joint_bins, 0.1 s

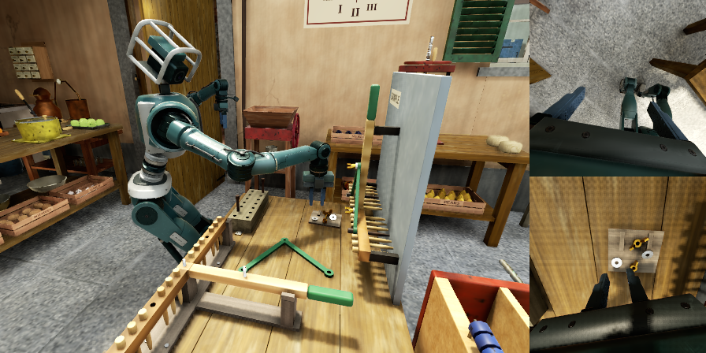R joints 63 48 -57 66 -112 94 122, 549 -405 85, 0 -1 -100, 94 -34 1, 31. L joints 92 74 -65 133 110 -109 63, 298 279 278, 0 0 -100, 0 -100 0, 110. Torso joints 336. Base. Camera 93 -1266 571, 26 89 -37, 96 -28 -1

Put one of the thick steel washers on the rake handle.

125 127 127 125 128 124 124 72 128 128 128 128 128 128 128 255 128 128 128 128
